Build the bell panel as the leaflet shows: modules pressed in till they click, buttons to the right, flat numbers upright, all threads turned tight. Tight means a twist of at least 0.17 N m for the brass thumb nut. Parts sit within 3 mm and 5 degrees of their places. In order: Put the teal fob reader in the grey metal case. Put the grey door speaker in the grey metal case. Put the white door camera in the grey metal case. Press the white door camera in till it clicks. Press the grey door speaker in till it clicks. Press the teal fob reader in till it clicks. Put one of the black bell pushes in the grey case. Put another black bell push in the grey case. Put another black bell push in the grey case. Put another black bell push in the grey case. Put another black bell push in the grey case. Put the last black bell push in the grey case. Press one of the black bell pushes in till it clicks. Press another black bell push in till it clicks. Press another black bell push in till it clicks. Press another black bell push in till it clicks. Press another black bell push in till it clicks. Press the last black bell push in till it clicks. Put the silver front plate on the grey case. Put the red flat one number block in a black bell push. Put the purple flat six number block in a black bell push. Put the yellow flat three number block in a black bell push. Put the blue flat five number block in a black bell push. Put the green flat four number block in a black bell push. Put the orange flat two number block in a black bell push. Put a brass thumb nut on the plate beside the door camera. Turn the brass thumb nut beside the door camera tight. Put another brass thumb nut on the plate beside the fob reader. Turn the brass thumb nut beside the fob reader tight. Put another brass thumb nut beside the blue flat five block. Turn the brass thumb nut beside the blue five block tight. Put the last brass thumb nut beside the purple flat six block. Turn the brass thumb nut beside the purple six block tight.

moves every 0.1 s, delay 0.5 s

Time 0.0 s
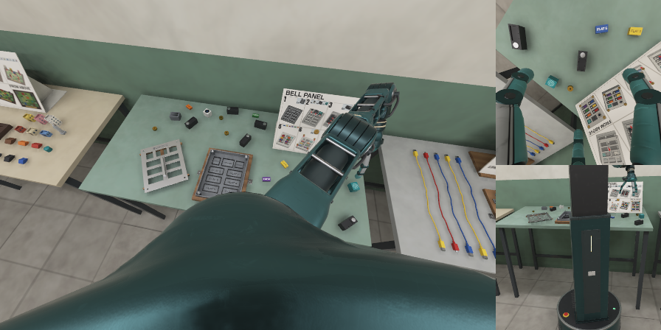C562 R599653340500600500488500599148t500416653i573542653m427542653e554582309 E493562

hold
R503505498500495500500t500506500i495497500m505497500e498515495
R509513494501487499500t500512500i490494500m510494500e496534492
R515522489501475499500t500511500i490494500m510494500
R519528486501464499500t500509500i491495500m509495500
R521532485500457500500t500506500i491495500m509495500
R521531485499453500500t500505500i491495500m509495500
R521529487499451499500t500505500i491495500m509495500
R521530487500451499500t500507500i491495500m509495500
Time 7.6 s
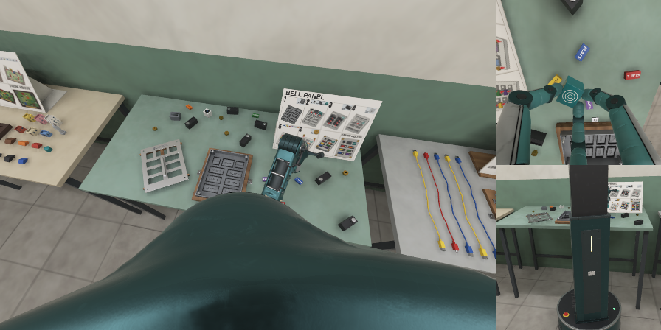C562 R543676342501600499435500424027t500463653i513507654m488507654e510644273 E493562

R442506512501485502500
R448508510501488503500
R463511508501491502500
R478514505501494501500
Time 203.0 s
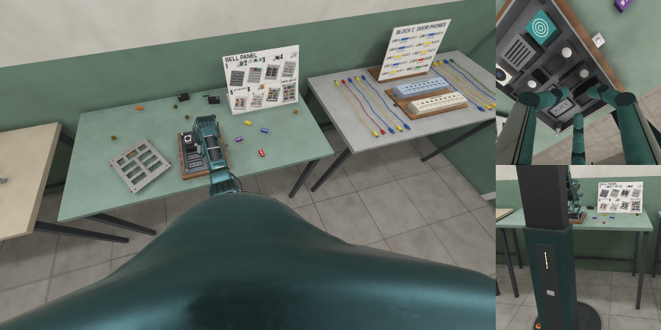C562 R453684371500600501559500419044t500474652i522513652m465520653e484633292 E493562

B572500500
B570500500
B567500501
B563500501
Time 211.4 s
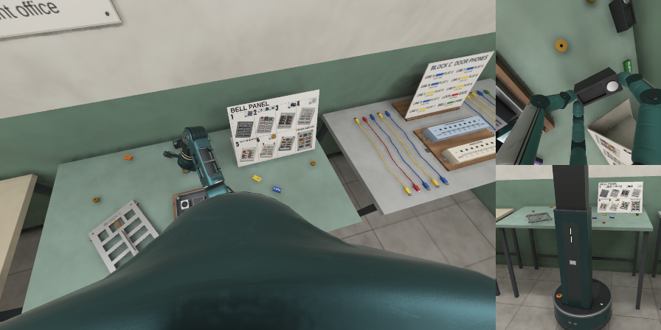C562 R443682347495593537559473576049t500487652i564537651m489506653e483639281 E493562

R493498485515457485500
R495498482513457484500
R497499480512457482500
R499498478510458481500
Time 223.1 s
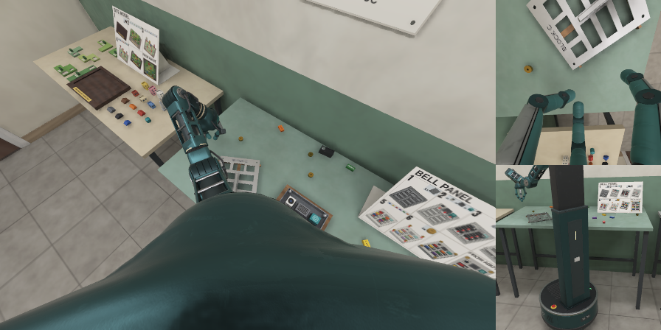C562 R461661367500600500405500469056t500485652i570540653m488507652e471620304 E493562

B514500429
R502499499 B515499423
B515499418
B516499416
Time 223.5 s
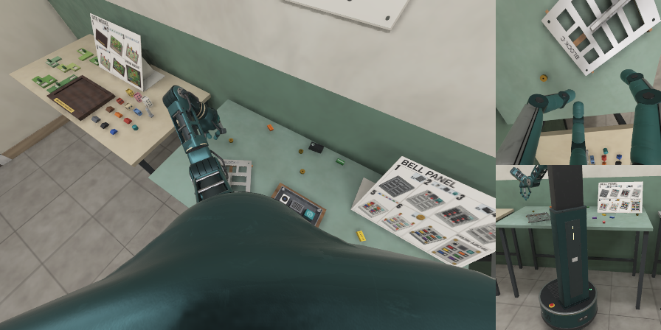C562 R461661368500600500405500469056t500485652i570540653m488507652e471620305 E493562

B517499416
B517499416
B516499418
B515499422
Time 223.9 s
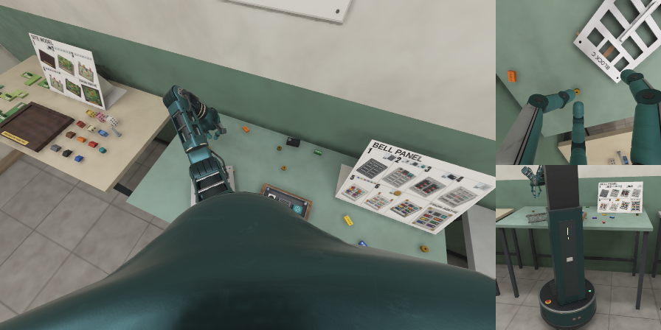C562 R461661368500600500405500469056t500485652i570540653m488507652e471620305 E493562

B514499429
B512499436
R499500499 B510500445
B509500455
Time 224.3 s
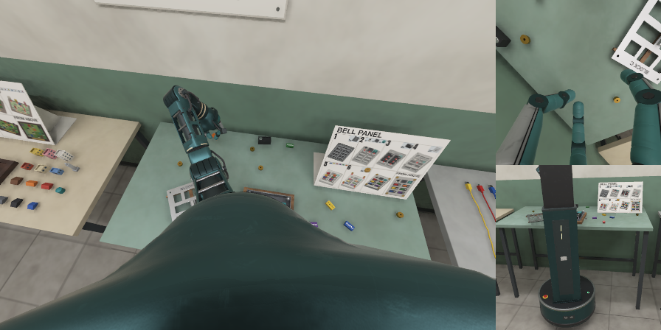C562 R462661368500600500405500469056t500485652i570540653m488507652e472620304 E493562

B507500466
B505500477
R499500500 B502500489
R498500499
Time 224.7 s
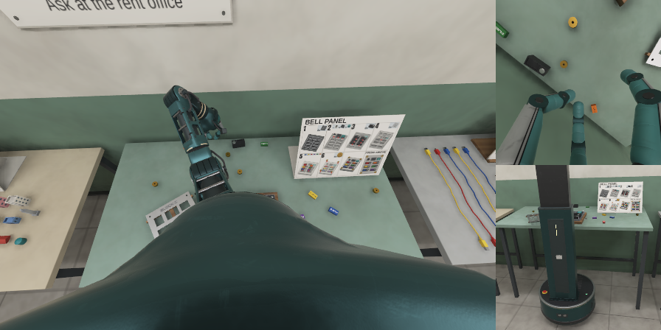C562 R461661368500600500405500469056t500485652i570540653m488507652e471620304 E493562

R498499499
hold
hold
hold
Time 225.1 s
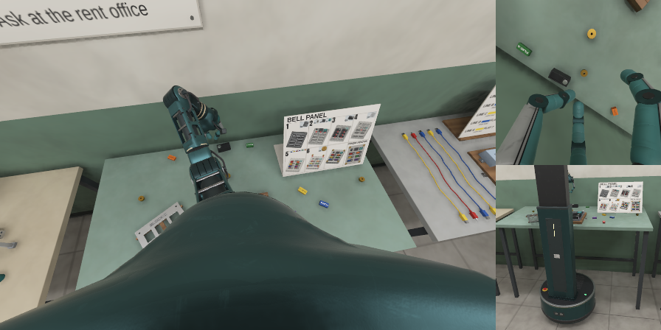C562 R461661368500600500405500469056t500485652i570540653m488507652e471620304 E493562

hold
R500503500
R500509500e500509500
R500517499e500518500
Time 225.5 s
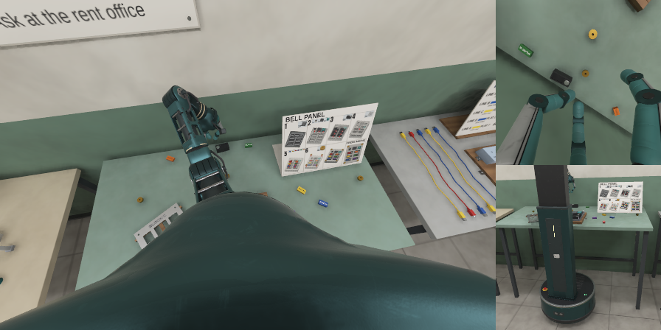C562 R461661368500600500405500469056t500485652i570540653m488507652e471620305 E493562

R500524500e500523500
R500527501e500523499
R500526500e500523499
R501523500e500522500
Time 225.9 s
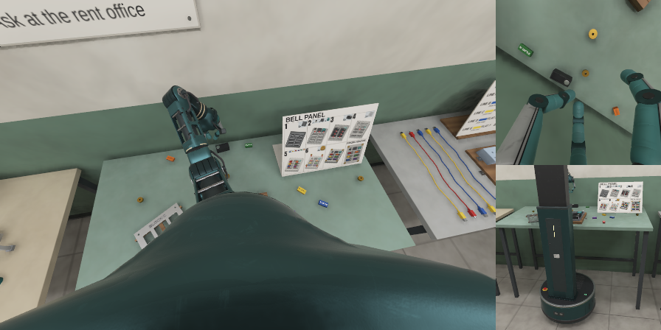C562 R461661368500600500405500469056t500485652i570540653m488507652e471620304 E493562

R501520500e500521500
R500519500e500521500
R500519500e500521500
R500516500e499520501
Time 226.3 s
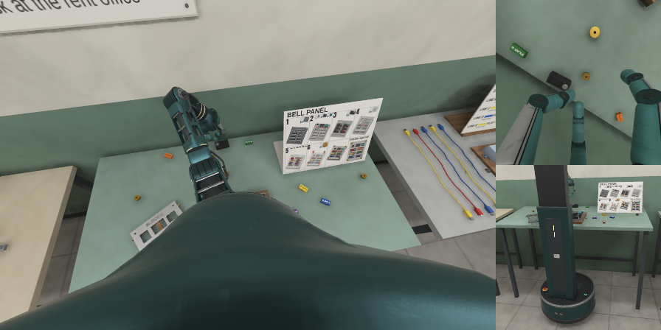C562 R461663368500600500405500469056t500485652i570540653m488507652e471620304 E493562

R500509500e499514501
hold
hold
hold
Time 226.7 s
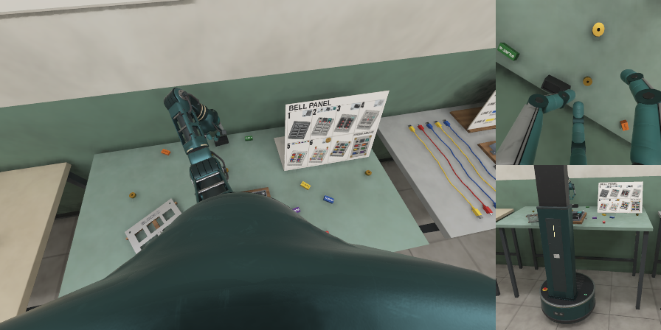C562 R461663368500600500405500469056t500485652i570540653m488507652e471620304 E493562

hold
R498501508
R496502516
R494505524501498500500
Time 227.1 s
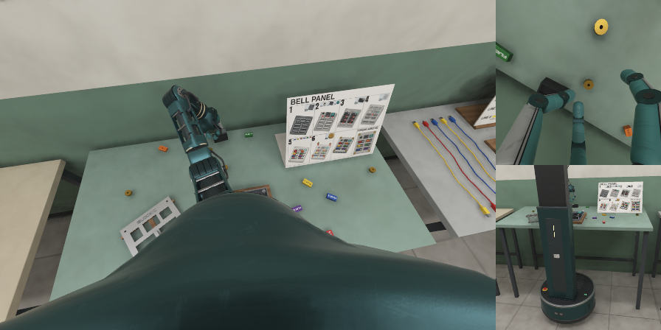C562 R461661368500600500405500469056t500485652i570540653m488507652e471620304 E493562

R494510525502497501500
R496512519501499501500
R498512510499502500500
R499507504
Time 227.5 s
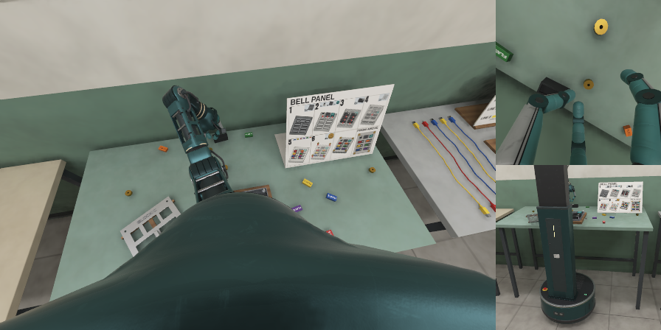C562 R461661369500600500405500469056t500485652i570540653m488507652e471619305 E493562

hold
hold
hold
hold
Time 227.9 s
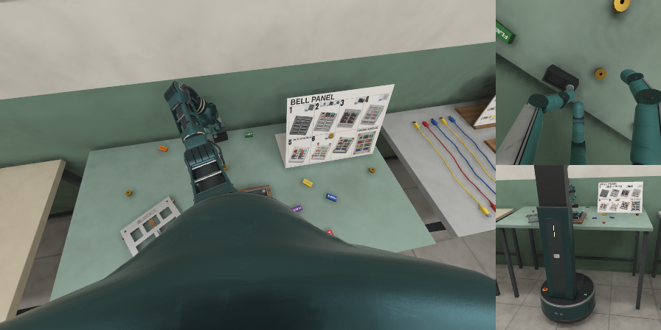C562 R459665378499600501406500467056t500485652i570540653m488507652e469610311 E493562

Rt500485499i492495501m501499500
Rt500480502i479488504
Rt500470505i479488504
Rt500470503i479488502
Rt500470500i480489500
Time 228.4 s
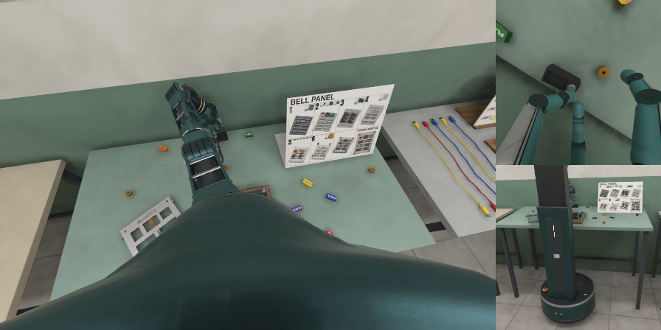C562 R458666379500600500405500468056t500485652i570540653m488507652e469607313 E493562

Rt500472497i482489499
Rt500480497i484491499
Rt500486498i485492499
Rt500490498i486492498
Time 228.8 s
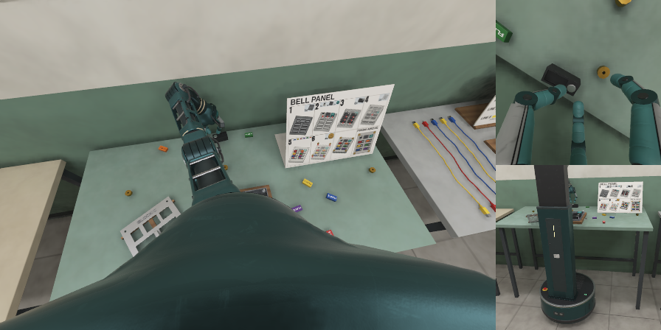C562 R458666379500600500405500468057t500464655i553531656m489506652e469608313 E493562

Rt500492498i486492497
Rt500495499i488493497
hold
R500501500
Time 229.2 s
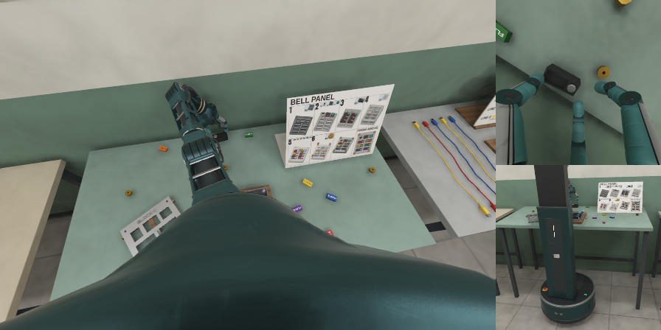C562 R458666379500600500405500468064t500428654i531518656m489506652e469608313 E493562

R499507500
R498512500500501500500
R498515500
R499515501
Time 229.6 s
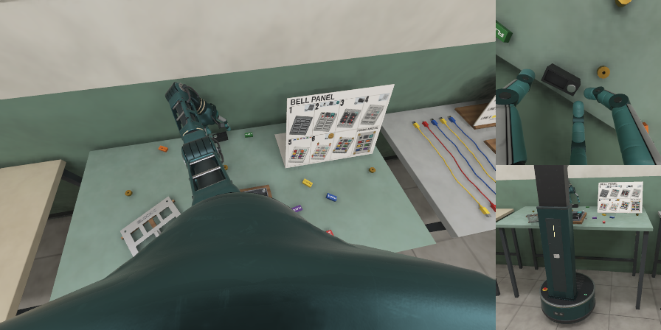C562 R458666379500600500405500468059t500417652i515509653m489506652e469608313 E493562

R501513501
R503509501
hold
hold
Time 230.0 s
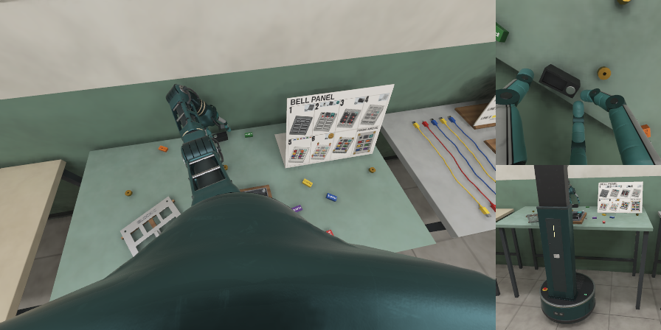C562 R458669379500600500405500469056t500416652i511506652m489506652e468607314 E493562

R500500500
hold
hold
Rt500515500
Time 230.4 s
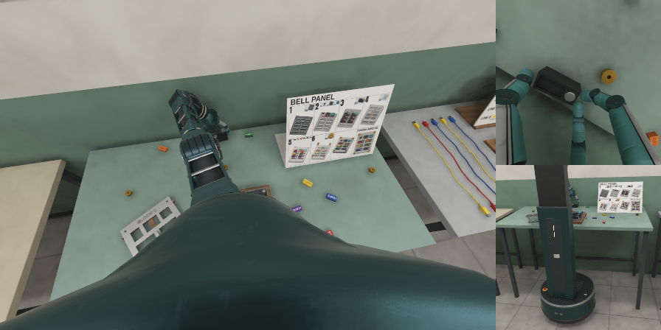C562 R458674379500600500405500469056t500416652i511506652m489506652e468605315 E493562

hold
Rt500513500
Rt500514500i499499500m501499500
Rt500517501i498499500m502499500
Rt500518502i497498499m503498499
Rt500520504i495497499m504497499
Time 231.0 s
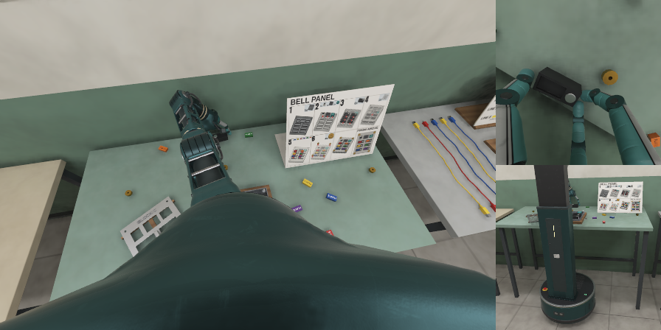C562 R458675379500600500405500469053t500420653i511506652m489506652e468605315 E493562

Rt500521505i494497497m505497497
Rt500519506i493496497m506496497
hold
hold
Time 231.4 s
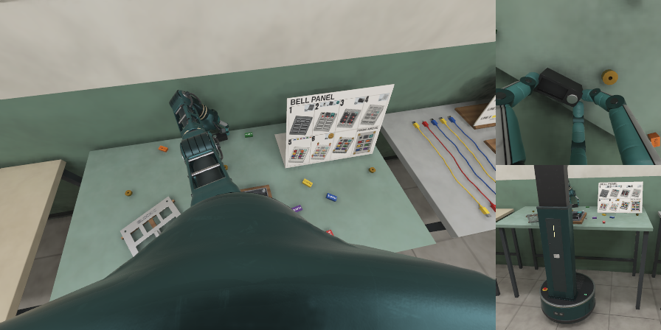C562 R458674379500600500405500469050t500427651i512507653m488507653e468605315 E493562

hold
R500491499501499500500
R500480498
R501467497504502501500
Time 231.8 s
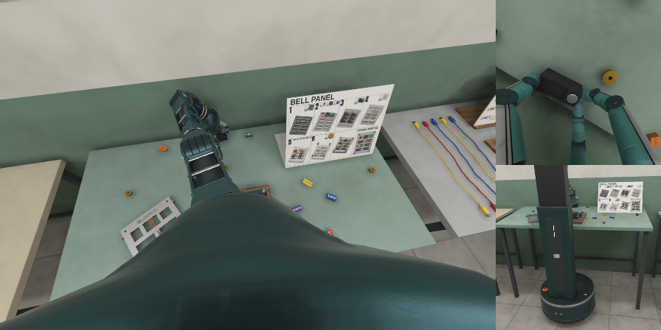C562 R458674379500600500405500469050t500427653i511507653m489507653e468605315 E493562

R502461498507509503500
R505472497513522508500
R508488497518533513500
R509503500521536520500
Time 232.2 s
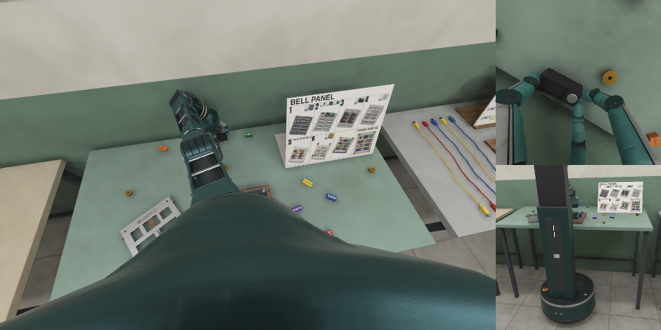C562 R458673379500600500405500468050t500427654i511507654m489507653e468607314 E493562

R507506505522535525500
R504503507520534528500
R501496507518534530500
R498490506514535530500
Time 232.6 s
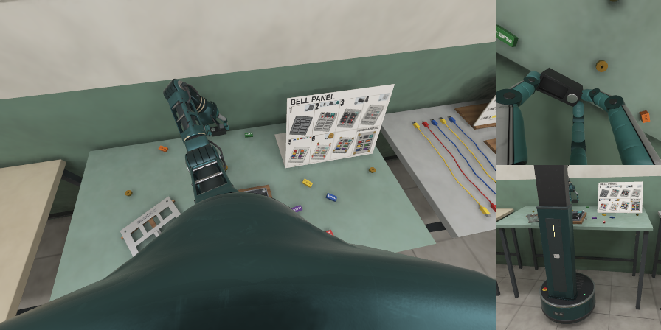C562 R459660379495599512402498482050t500427654i511507654m488507653e471614310 E493562

R497487505510535531500
R498486504506535531500
R501487502502535531500
R502488501498535531500
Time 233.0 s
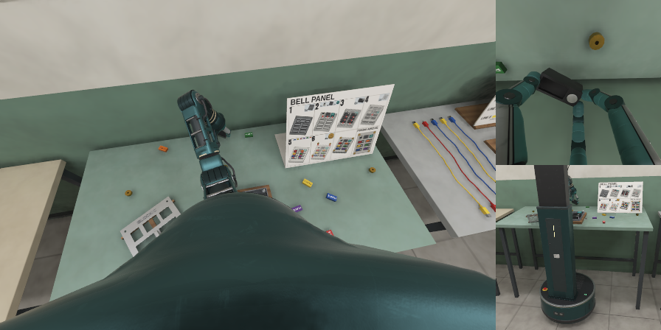C562 R461661381479586547411464526050t500427654i511507654m489507653e479627300 E493562

R502490500494535531500
R503491500490535530500
R505493499486535528500
R508500497482534526500
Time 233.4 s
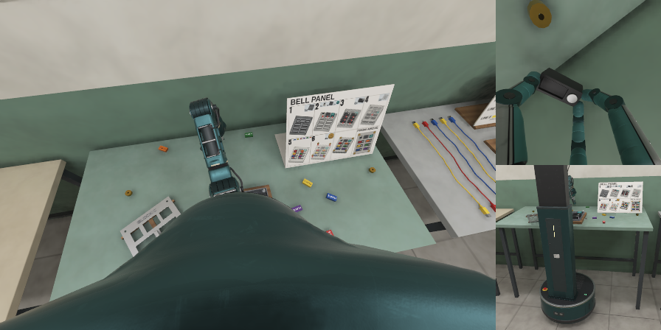C562 R460655384476566572456427552050t500427654i511507654m489507653e484632294 E493562

R511506496477534524500
R516506496473533522500
R519502498472532521500
R520497499479532521500
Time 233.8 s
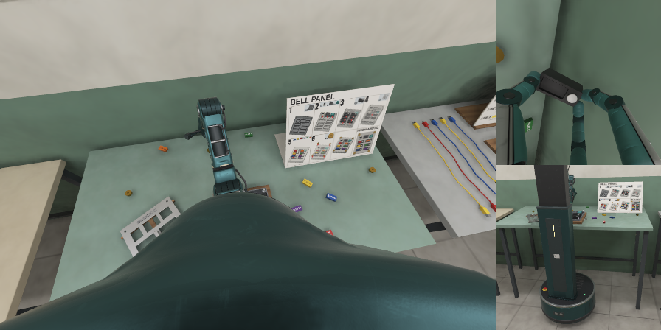C562 R461651384486563577520426564050t500427654i511507654m489507653e486633295 E493562

R519493500488531520500
R512494500496520513500
R505498499
hold
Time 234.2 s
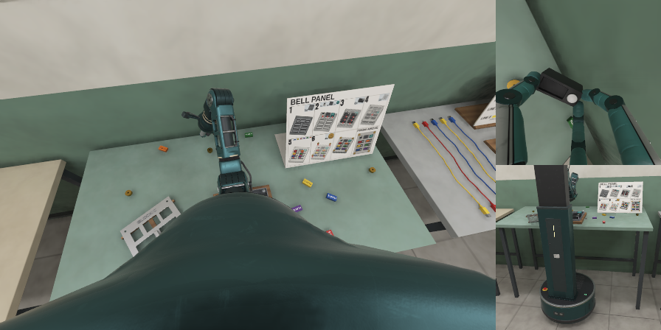C562 R466652382496581558572462558050t500427654i511507654m489507653e490629301 E493562

hold
R500500501500500500500
hold
B498500499
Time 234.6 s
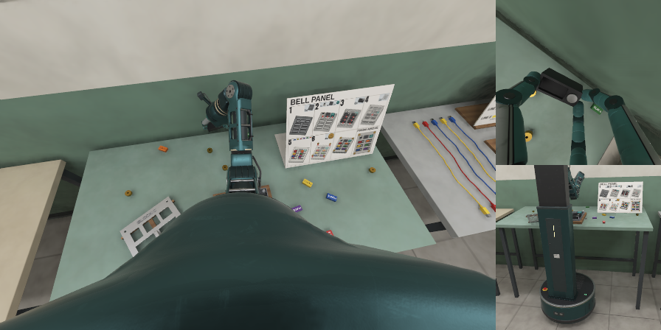C562 R473651381492590542596495529050t500427654i511507654m488507653e496627303 E493562

B492500499
B483500500
B474500501
B466500501
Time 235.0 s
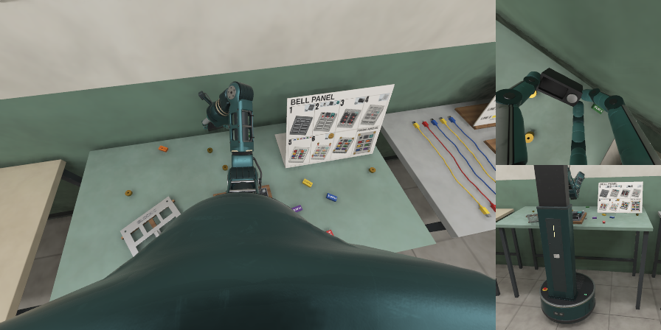C562 R473651381492590543596495528050t500427654i511507654m488507653e497627303 E493562

B457500501
B450500501
B444500500
B438500500
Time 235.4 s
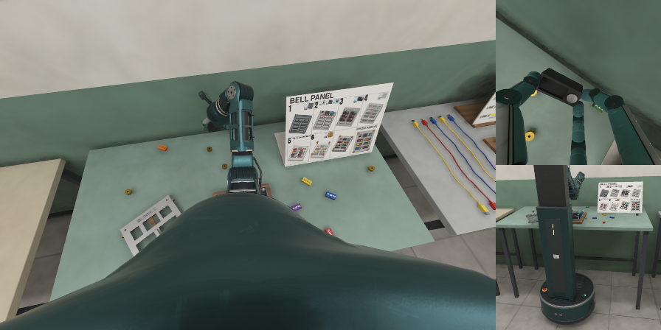C562 R473651381492590542596495528050t500427654i511507654m488507653e497627301 E493562

B433500500
B430500500
B428500500
B426500500
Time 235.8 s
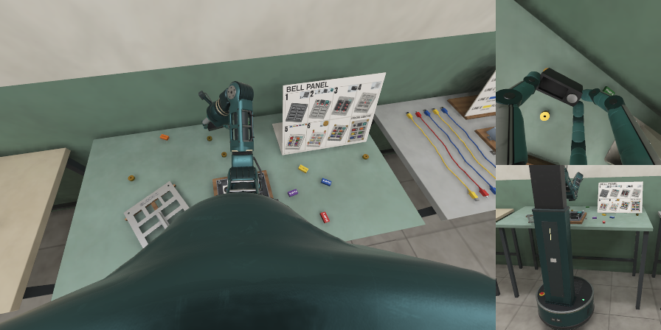C562 R473651381492590543596495528050t500427654i511507654m488507653e496627302 E493562

B426500501
B427500501
B429500500
B433500500
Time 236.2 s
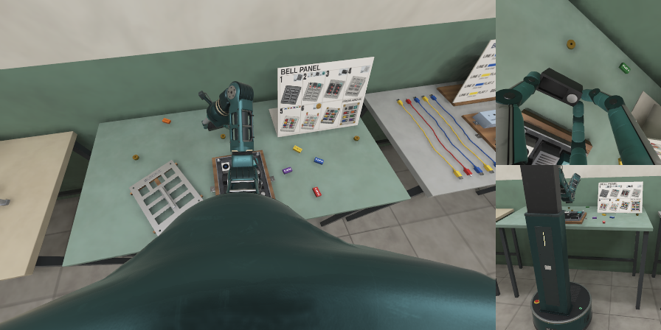C562 R473651381492590543596495528050t500427654i511507654m488507653e496627303 E493562

B438500500
B443500500
B449500500
B457500500
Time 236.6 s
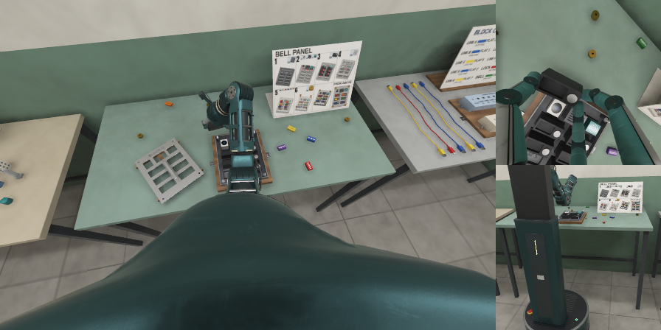C562 R473651381492590543596495528050t500427654i511507654m488507653e496627303 E493562

B465500500
B473500500
B482500500
B491500500
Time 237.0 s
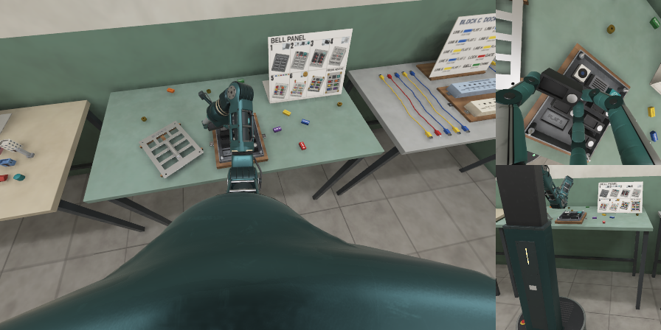C562 R473651382492590543596495528050t500427654i511507654m488507653e496627303 E493562

hold
hold
hold
hold
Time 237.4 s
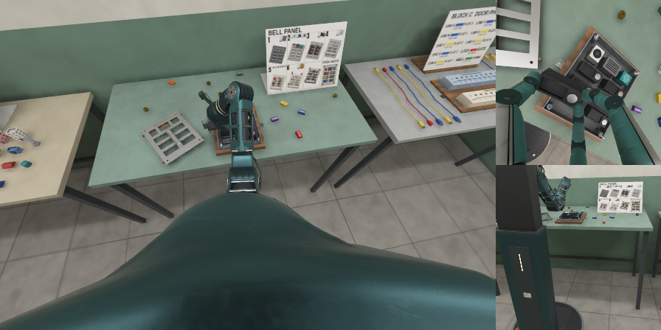C562 R473650382492590543596495528050t500427654i511507654m488507653e496627304 E493562

hold
R509503501493501499500
R519508504485503498500
R528513507478506498500
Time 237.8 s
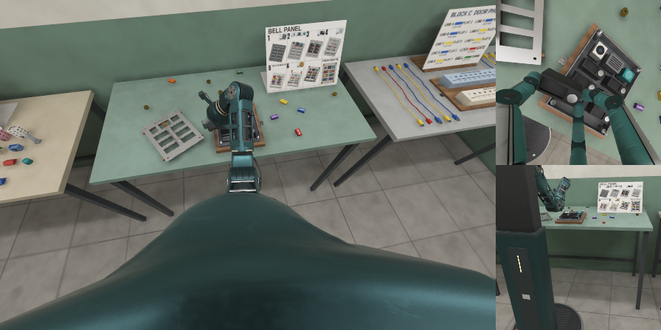C562 R473651381492590543596495528050t500427654i511507654m488507653e496627303 E493562

R529516507475508497500
R523515505477507497500
R512512502482505497500
R505507500490502498500
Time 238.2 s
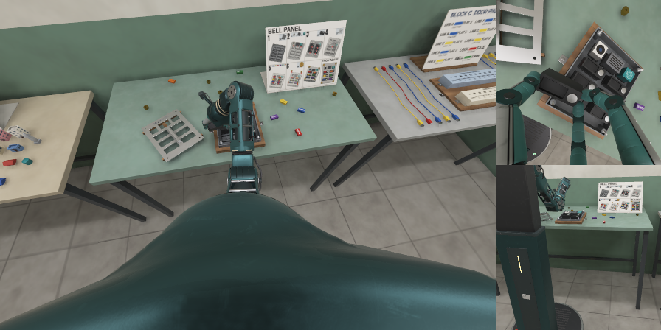C562 R474651382493591540596495528050t500427654i511507654m488507653e497626305 E493562

hold
R500501500500500500500
hold
hold
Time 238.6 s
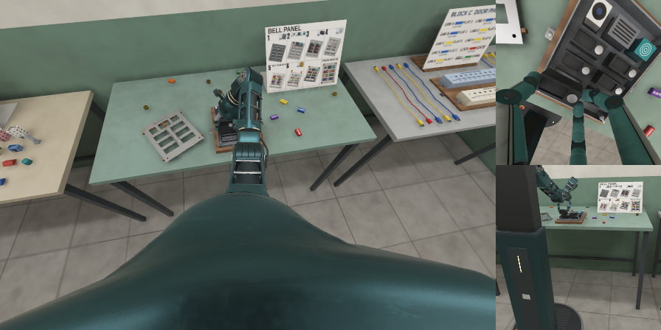C562 R485658383498600509598500520050t500427654i511507654m488507653e501612316 E493562

hold
hold
R499506498501500500500
R500512497
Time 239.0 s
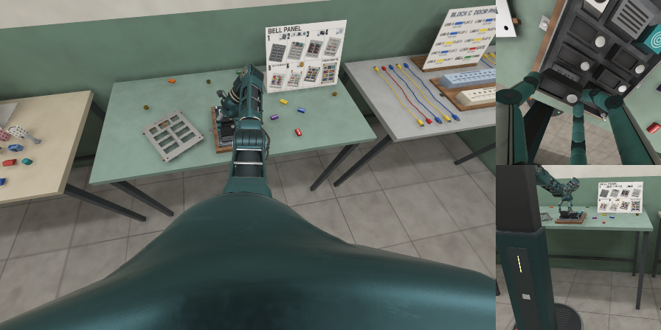C562 R486659383500600500598500518050t500427654i511507654m488507653e501606321 E493562

R500518498
R500520500
R500517500
R500511500
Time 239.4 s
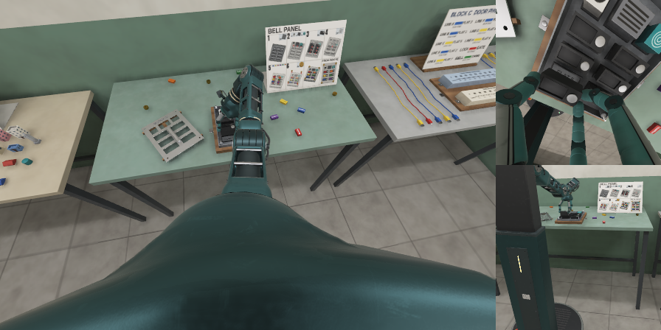C562 R486660383500600500598500518050t500427654i511507654m489507653e501606320 E493562

R500507500
R500506499501500501500
hold
R500501500
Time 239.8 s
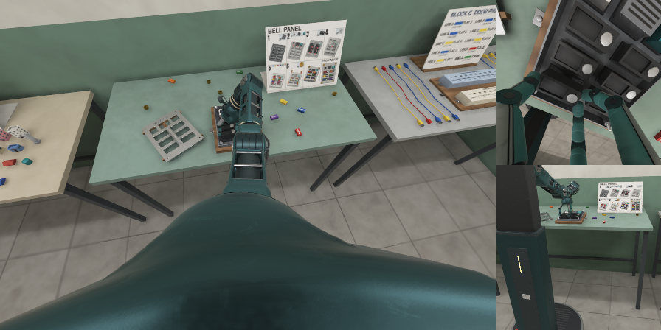C562 R486667382500600500598500518050t500427654i511507654m488507653e501608319 E493562

hold
hold
hold
Rt500488497i501501497m499501498
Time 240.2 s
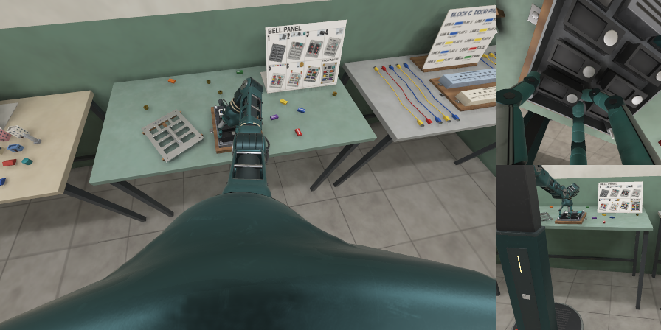C562 R486671382499600501598500518050t500427654i511507654m489507653e501608319 E493562

Rt500485496i504502498m498501498
Rt500482494i506503499m497502498
Rt500480492i503502500m498501499
Rt500479490i499500501m500500501
Rt500478489i497498501
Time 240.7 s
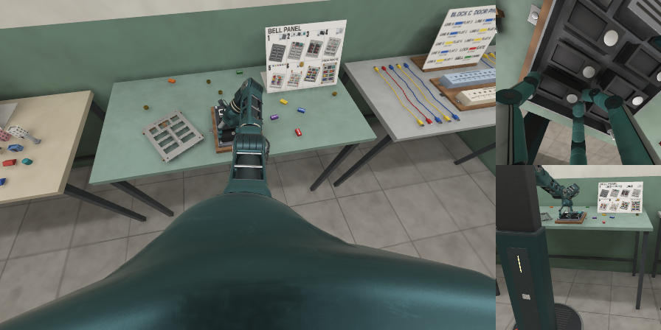C562 R486671382499600501598500518050t500426654i511507654m489507653e501609319 E493562

R494499499t500478488m501499501
Ri496498500m502499501
Rt500480490i495497499m503498501
Rt500483492i495497499m503498501
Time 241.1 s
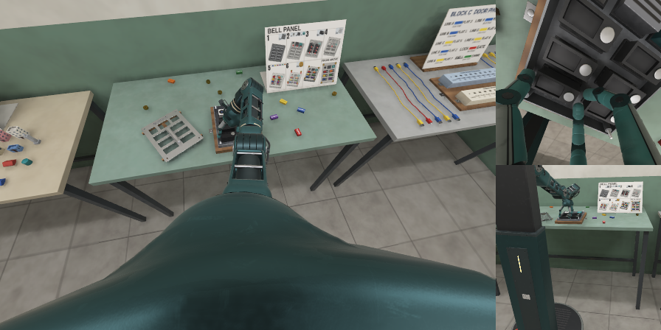C562 R487671382500600501598500518061t500417653i515509652m486508651e501609319 E493562

Rt500485493i496498498
Rt500486494i499499499
Rt500487494i502501500m500500498
R493498499t500487495i504502501m498501499
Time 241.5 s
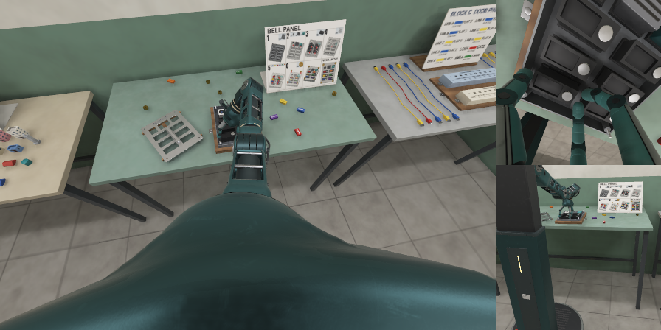C562 R487671382501600502598499518059t500415651i513507653m487507653e501609319 E493562

R495495499t500486494
R495490499
R495485499t500481491
R498483499t500495498
R501483500t500509504
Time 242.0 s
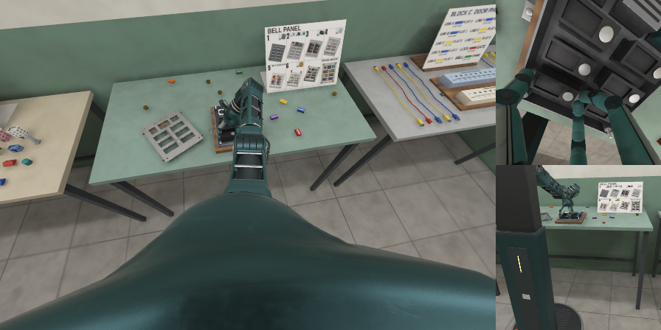C562 R487671383501600502598499518054t500416652i509505651m490506653e501609319 E493562

R502489500t500515506
Rt500513505
R500500500t500508502
Rt500504501
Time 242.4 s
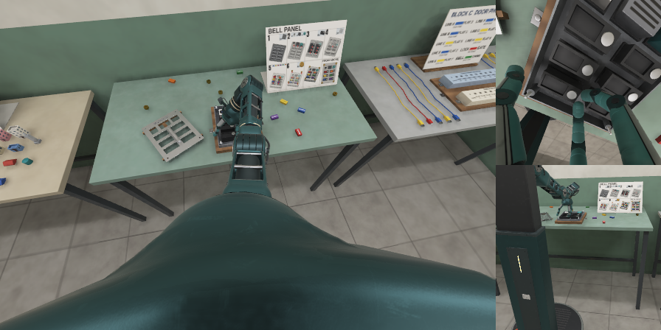C562 R486667382500600502598500518067t500402646i512507652m488507652e501609319 E493562

Rt500512501i494496499m506496499
Rt500528504
R500500500t500536504
Rt500527503
